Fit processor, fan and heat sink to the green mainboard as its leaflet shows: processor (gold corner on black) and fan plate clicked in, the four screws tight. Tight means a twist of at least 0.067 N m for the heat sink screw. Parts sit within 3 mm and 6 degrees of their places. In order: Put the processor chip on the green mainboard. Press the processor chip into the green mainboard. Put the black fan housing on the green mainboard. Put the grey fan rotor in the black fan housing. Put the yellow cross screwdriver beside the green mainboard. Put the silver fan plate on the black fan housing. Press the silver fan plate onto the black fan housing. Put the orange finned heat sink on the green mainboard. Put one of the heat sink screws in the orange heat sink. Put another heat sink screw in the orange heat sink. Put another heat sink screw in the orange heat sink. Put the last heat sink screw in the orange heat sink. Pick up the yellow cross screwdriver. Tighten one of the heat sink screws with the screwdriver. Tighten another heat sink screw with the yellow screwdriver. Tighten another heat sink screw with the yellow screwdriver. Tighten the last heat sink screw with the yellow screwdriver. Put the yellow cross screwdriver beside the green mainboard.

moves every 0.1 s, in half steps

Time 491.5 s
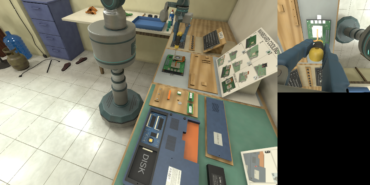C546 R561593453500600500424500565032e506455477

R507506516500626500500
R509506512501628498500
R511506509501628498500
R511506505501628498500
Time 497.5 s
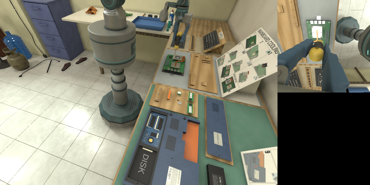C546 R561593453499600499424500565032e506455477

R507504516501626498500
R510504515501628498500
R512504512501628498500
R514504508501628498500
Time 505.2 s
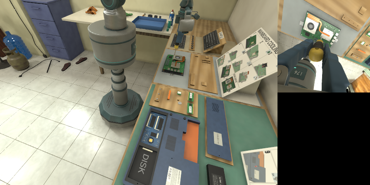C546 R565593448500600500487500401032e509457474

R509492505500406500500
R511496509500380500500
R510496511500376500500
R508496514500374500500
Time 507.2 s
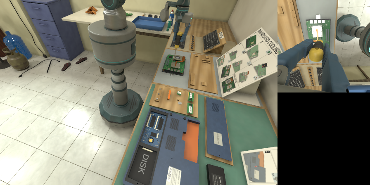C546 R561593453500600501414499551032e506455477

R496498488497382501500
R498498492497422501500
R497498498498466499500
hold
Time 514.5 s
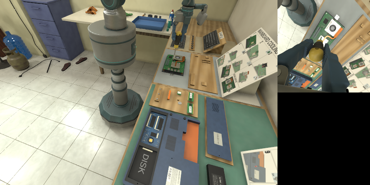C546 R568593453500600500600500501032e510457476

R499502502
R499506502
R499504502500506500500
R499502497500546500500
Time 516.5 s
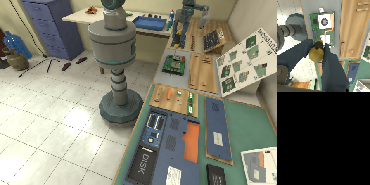C546 R568591450500600500583500444032e509457476

R507496504500384500500
R504494498501386498500
R501492494501384498500
R501492491500384500500
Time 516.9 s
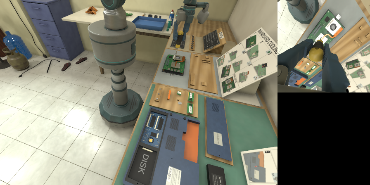C546 R569591450500600500598500521032e509457476

R500492488500384500500
R499494483499384502500
R496494479499384502500
R496496476500384500500
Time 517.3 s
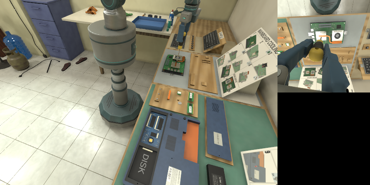C546 R569590447499600500552500585032e509457474

R495498474500384500500
R495500469500384500500
R496502467497382501500
R496502467497382501500
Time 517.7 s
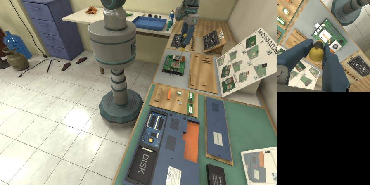C546 R569591440500600501474499597032e510458471

R498502468500384500500
R500502469500384500500
R500502472500384500500
R501500475498382499500
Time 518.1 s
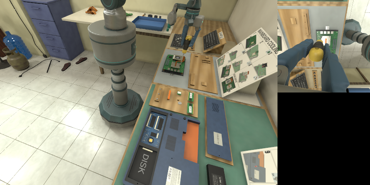C546 R569592434500600501412499548032e511460468

R502498478498384499500
R503498483498384499500
R506498487498384499500
R508496491498382499500
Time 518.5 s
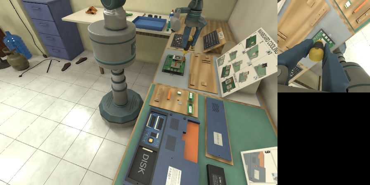C546 R570592430500600501405500470032e512461466

R509496494498390499500
R507498497498428499500
R502498501
R499496502500496500500
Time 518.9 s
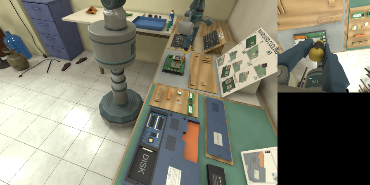C546 R572592429500600500433500426032e513462465

hold
hold
R498498503500500500500
hold
R498498503500498500500
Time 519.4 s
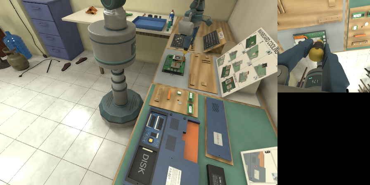C546 R572592429500600500433500426032e513462465

hold
hold
hold
R500504504
R500510507
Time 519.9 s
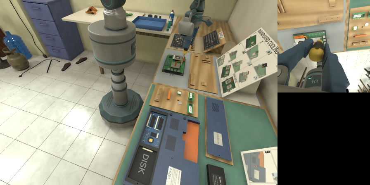C546 R572593429500600500433500426032e513462465

R499510509
R498502508
R495496509
R493496508
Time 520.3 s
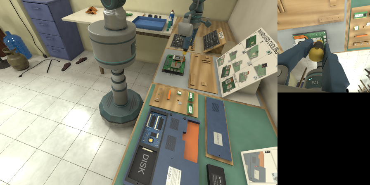C546 R572594430500600500433500426032e513463465

R494496506502500501500
R497496505
R498490503
R499486502
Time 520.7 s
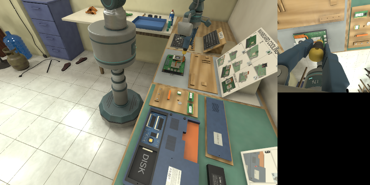C546 R571593430499600501433500426032e513462465

R496486507
R493492512
R493496512
hold
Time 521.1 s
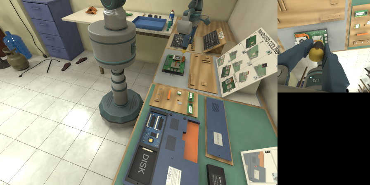C546 R571592432499600501433500426032e512461466

hold
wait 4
R496498502
R496502502
R496504502
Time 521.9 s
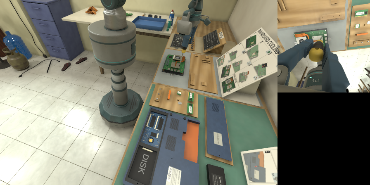C546 R570592432499600501433500426032e512461466

R497504501
R499504502
R499504502
R498502503
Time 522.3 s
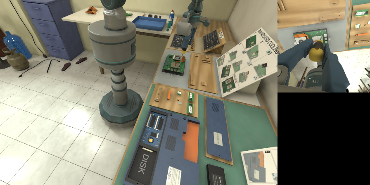C546 R570594432500600501433500426032e513462466

hold
hold
R494500506500544500500
R489500510500588500500
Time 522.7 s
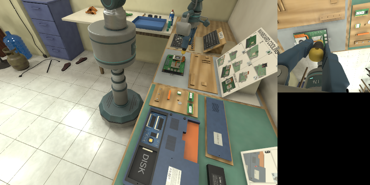C546 R570594432500600500427500432032e513462466

R489500514500612500500
R491500515500606500500
R494500510502572501500
hold
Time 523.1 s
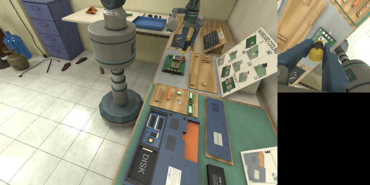C546 R569594434500600500400500492032e512461467

hold
hold
hold
R497500510500546500500
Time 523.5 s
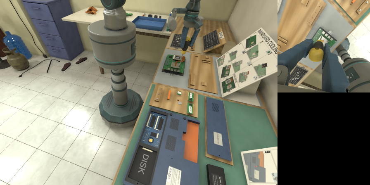C546 R569594434500600500400500495032e512461467

R498500515500594500500
R499500518500620500500
R501498517500620500500
R504498516501618498500
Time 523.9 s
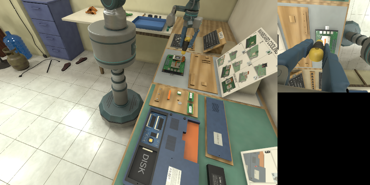C546 R569594436499600500421500562032e512460468

R508498514501620498500
R510498511501620498500
R513498510503620499500
R513498506501620498500
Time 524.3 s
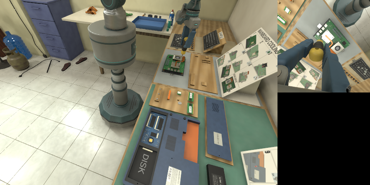C546 R571594438499600500492500600032e513461469

R514498504501620498500
R513498501501620498500
R513498498499618497500
R510498495499620497500
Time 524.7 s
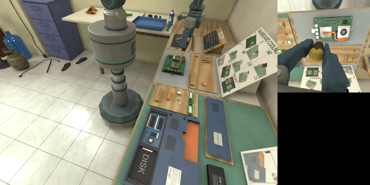C546 R574594438498600501569501573032e515462469

R510498492499620497500
R506498490498620499500
R505498489498618499500
R501498487498620499500
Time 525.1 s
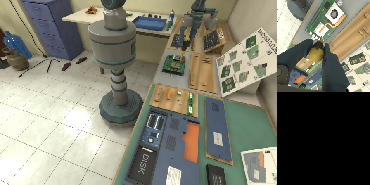C546 R575594436499600501600501498032e516463468

R498498487498620499500
R494498487498620499500
R491498488498620499500
R489498491499620502500
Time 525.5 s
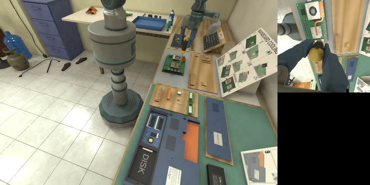C546 R575594433500600501566501425032e515463466

R488498493499616502500
R488498497499602502500
R487498499499584502500
R490498501499564502500
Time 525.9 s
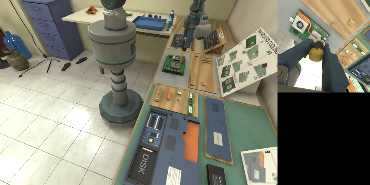C546 R573594431500600500500500400032e514463466

R493498500501548503500
R495498501500534500500
R495498501500522500500
R496498502500512500500
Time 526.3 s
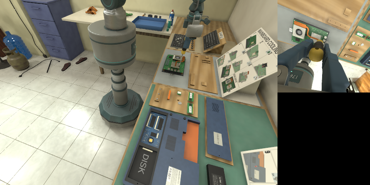C546 R572594431500600501474501403032e514463465

hold
hold
hold
R498492503
R498488503500492500500
